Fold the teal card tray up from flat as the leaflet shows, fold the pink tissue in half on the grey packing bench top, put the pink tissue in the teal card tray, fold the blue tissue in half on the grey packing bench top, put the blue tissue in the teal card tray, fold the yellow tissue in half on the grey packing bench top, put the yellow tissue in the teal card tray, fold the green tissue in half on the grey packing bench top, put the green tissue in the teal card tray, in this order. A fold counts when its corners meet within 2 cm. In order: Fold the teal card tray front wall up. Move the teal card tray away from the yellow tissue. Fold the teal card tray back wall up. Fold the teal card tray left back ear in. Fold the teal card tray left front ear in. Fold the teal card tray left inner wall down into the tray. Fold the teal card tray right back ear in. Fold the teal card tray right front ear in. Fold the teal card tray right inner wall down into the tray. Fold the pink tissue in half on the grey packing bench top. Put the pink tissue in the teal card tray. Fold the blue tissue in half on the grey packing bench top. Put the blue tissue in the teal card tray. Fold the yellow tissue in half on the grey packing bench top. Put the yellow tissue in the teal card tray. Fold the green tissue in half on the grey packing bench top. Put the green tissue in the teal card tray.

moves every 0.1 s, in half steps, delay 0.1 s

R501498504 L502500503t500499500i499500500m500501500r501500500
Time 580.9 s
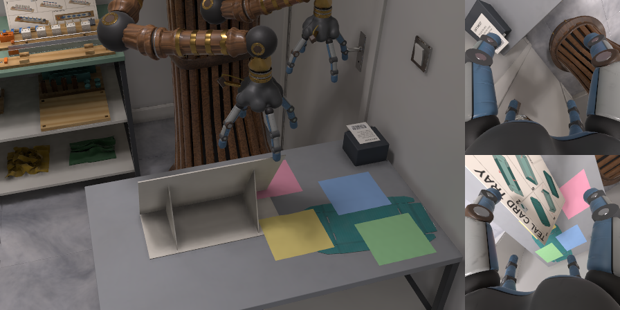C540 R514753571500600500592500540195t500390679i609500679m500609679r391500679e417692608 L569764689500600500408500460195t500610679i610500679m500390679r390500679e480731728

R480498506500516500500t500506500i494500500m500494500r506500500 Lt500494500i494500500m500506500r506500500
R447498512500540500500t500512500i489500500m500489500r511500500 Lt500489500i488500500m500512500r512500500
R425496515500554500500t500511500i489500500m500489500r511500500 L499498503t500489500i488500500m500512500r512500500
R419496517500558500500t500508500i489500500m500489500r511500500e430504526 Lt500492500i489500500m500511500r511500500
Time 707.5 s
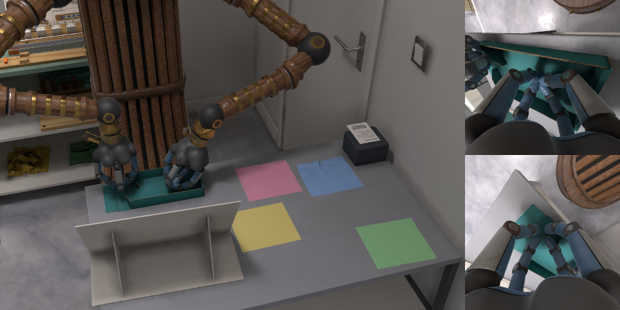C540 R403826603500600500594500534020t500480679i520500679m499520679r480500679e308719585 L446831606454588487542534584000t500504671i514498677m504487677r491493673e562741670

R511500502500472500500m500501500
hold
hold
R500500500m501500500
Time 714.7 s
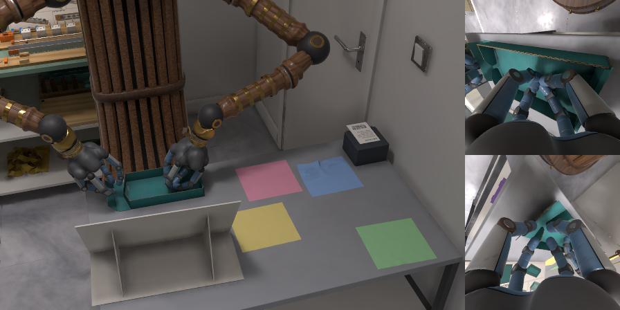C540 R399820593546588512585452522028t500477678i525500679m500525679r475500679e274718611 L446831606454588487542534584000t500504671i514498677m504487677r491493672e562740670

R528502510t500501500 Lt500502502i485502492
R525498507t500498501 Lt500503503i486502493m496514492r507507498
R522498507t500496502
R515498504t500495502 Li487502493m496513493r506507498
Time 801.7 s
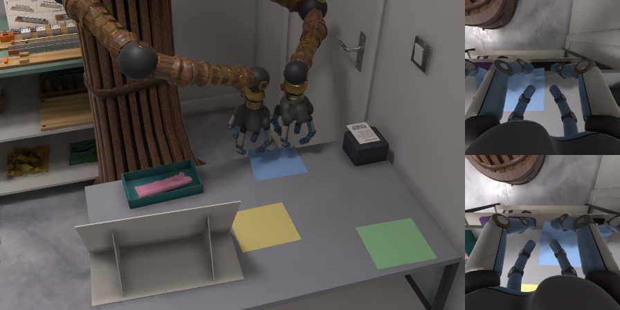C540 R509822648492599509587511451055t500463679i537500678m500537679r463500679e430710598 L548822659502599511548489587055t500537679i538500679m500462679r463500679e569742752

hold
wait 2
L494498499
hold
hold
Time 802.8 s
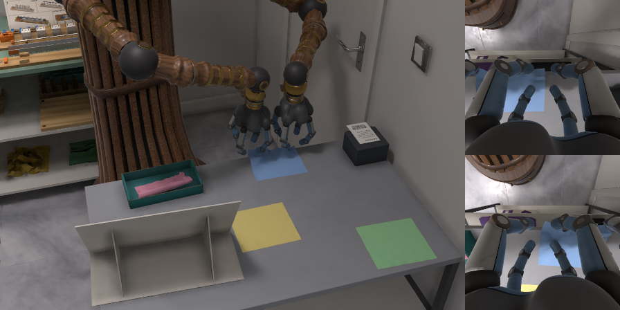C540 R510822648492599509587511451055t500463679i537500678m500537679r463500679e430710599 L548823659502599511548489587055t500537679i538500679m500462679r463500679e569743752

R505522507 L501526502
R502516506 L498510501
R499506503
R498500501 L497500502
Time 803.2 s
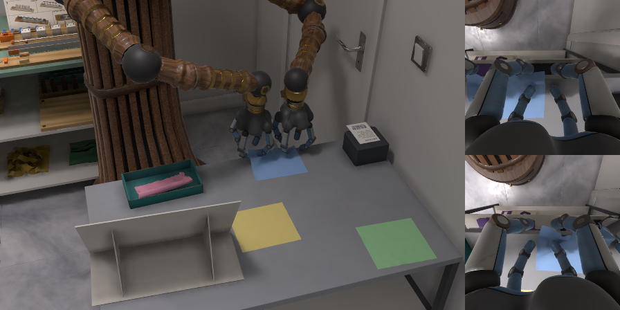C540 R511827649492599509587512451055t500463679i537500678m500537679r463500679e431713601 L549829659502599511548489587054t500537679i538500679m500463678r463500679e568744752

L496500505
L497500507
L497500507m500499501
hold
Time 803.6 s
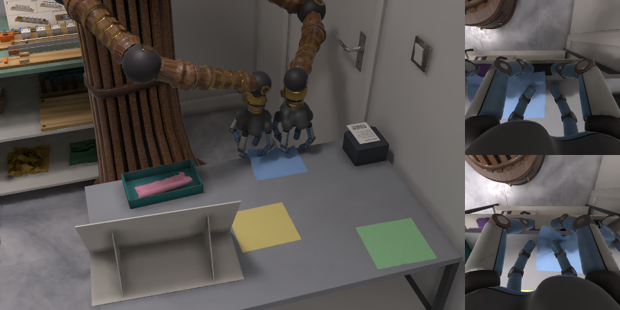C540 R511827649492599509587511451055t500463679i537500678m500537679r463500679e431713601 L549829659502599511548489587054t500537679i538500679m500463678r463500679e568744753

hold
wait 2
R494510509475500488500 L500504510473500496500m501498501e510472556
R494520519450498476500 L501508516447502493500e513444617
R494518526441496475500 L501508523437502490500e501444633
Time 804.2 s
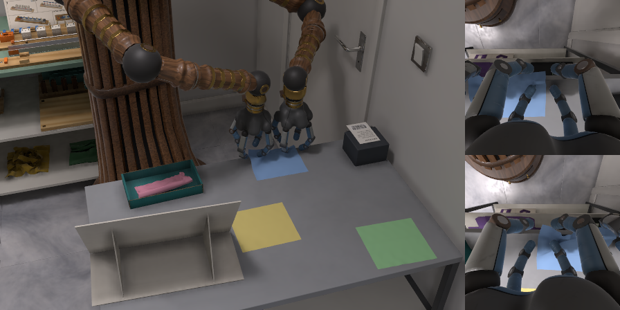C540 R511828649495600502587505451055t500463679i537500678m500537679r463500679e433711601 L549829659503600503548496587053t500537679i538500679m501465678r463500679e569742758

R494514519442498479500 L497510517439500489500e485464619
R495516511443500481500 L492512510442500486500m499500500e471488610
R496514505444500482500 L493512505444500485500e456512603
R498514504448500485500 L495512503447500486500e440536600
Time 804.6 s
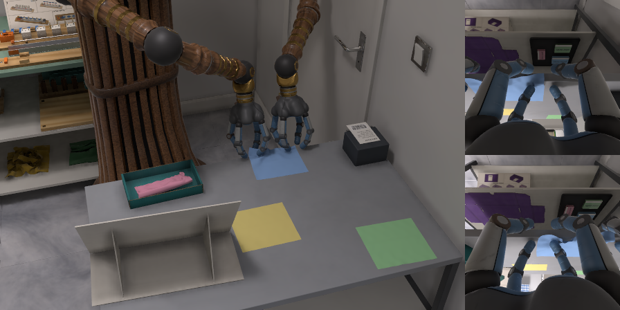C540 R511832651511591460586471457055t500463679i537500678m500537679r463500679e448707615 L549832661512591460550529581056t500537679i538500679m500462679r463500679e566734784

R499514503449500486500t500501500m500499500e544560582 L495512503449502486500m500502500r501500500e422556595
R499512503449500486500t500506500i495500500m500494500r506500500e532576578 L494512502449502486500t500494500i494500500m500507500r506500500e404572590
R498512501451500485500t500512500i489500500m500488500r511500500e532568585 L492510498449500486500t500488500i488500500m500512500r512500500e384588582
R501508502459500487500t500512500i489500500m500488500r512500500e528548580 L492506498459500487500t500488500i488500500m500513500r512500500e395578560
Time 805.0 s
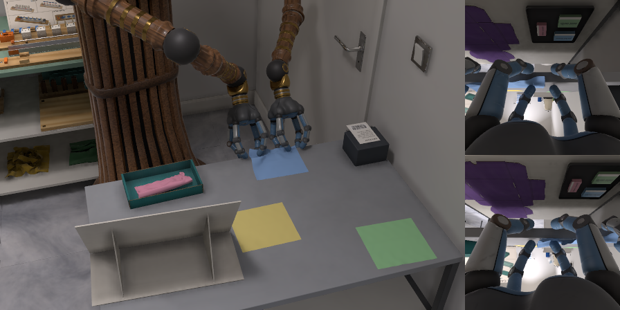C540 R511834650519569430582449472051t500465679i536500678m500536679r464500679e458718631 L550834660520568430555552566052t500536679i537500679m500464679r464500679e551745804

R501502504472500490500t500512500i488500500m500501499r512500500 L491502501473500492500t500488500i487500500m500514499r513500500e439542532
R499500506485500496500t500512500i488500500r499500500 L492500503485500496500t500488500i487500499m500500499r499500499e479512512
R501498504t500511500i488500500 L494498502t500489500i486499499m501497499e499498503
R499496503497500499500t500506499i494500499 L494496499t500498498i493499496m501508497r508501497e508494497
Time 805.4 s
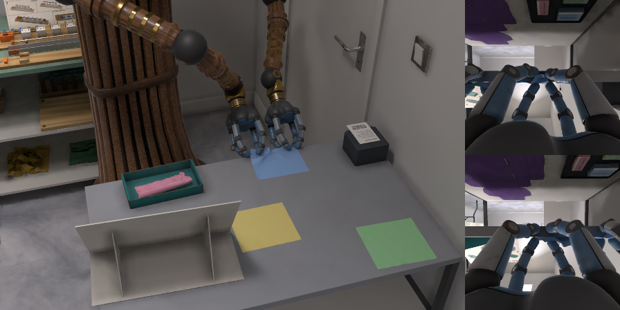C540 R512834650523551417578439484030t500481679i522500679m500531678r475501680e462724644 L548834660523550417559561553024t500519679i524501680m499476680r476499680e537754812

R499494503t500503500i494500500 L493492497t500497496i492499494m501516495r516500496e512492497
R501496504t500502499i496500498m500496499r507499498 L494492499t500497496i492499494m500517495r517500495e514490495
R501494504t500501500i498500500m500499500r503499499 L494494502t500498499i497500498m501509497r509500497e512490497
R501494504i498500500m500494501r508500500 L495496503e512490497
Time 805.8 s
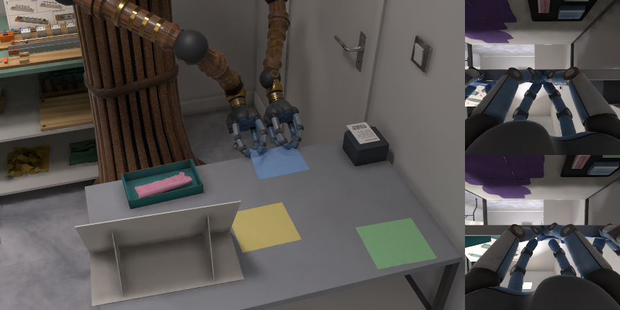C540 R512834651523550416578439485026t500487679i514500679m500533678r472500679e463725645 L547833660523550417559561553009t500514676i513500675m499485676r485499676e540753812

R499494503m500490501r511500501 Le514488495
R498496504m500488500r511500500 L497496502r503500499
R497496502m500487499r506500499 L497496502i500499500m500503499r502500499e514488495
R497496502t500501500i497500499m500496499 L498494504t500501501i501499501m500501500r501500500e514488495
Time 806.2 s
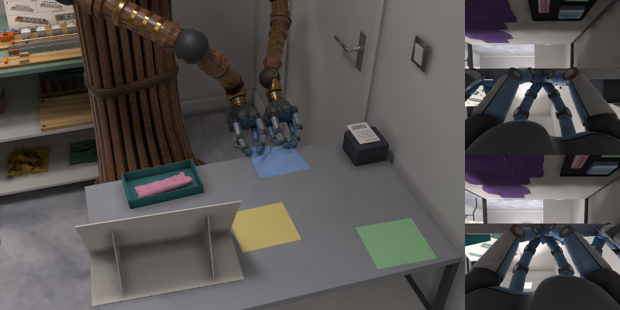C540 R513833651523550416578439485018t500487679i513500679m500525680r481500680e463724645 L547833660524550417559561553008t500514676i513501675m500486676r486500676e542750811

R497494502t500505498i492500496m500496497r506500497 L498494504e509492499
Rt500508496i488500494m500494495r510500495 L497494502
R497496502t500499500i501500500m500499501r501500501 Lt500499500
Rm500499502r500500501 Lm500502499
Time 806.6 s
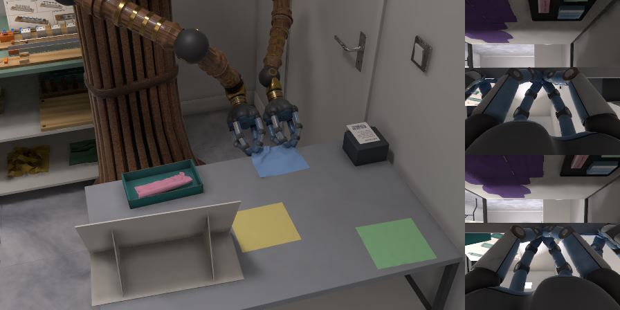C540 R513832652523550416578439485007t500490678i510501678m500516677r488500677e463724645 L547832661524550417559561553009t500515677i514500676m500486677r487500677e544749811

R498498501 L498498501
Ri500499500m500496500
Li499500500
hold
Rm500497500r501500500
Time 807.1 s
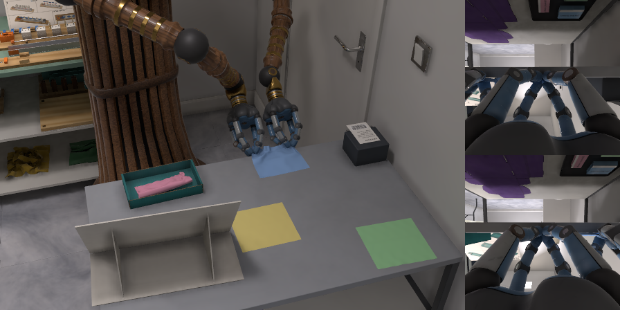C540 R513832652523550416578439485007t500487679i513500679m500514679r487500679e463724645 L547832661524550417559561553008t500514677i514501676m500486677r487500677e544748811

Lr502500499
Rm501497499r502500500
Ri499500499
hold
Ri498500499m500497499
hold
Rm500497498r502501499
hold
Ri497501499m500497498
Rm500496498
hold
Ri497501498
Rr502501498
hold
hold
Rm501495498r503502499
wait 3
Rm500495497
Rr503502498
hold
Ri496502498
hold
Rr504502499
Rm501495497
hold
Rr504502498
Rm500494497
hold
hold
Rr503502498
Rm500493497
hold
Ri496502498r503503498
hold
hold
Ri495502498
hold
hold
Rm501493496r504503498
hold
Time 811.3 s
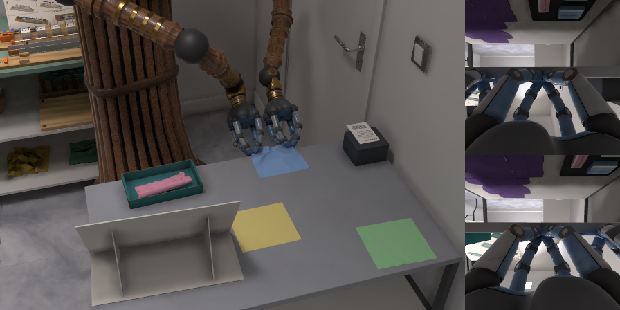C540 R513832652523550416578439485006t500487679i512500679m500513679r487500679e463724645 L547832661524550417559561553008t500514677i514501676m500487677r487500677e544748811

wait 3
Rm502493496
hold
Ri496503497r504504497
hold
Rm502492496
hold
hold
R494496499r504503499 L501496502
R490496500 L504494502
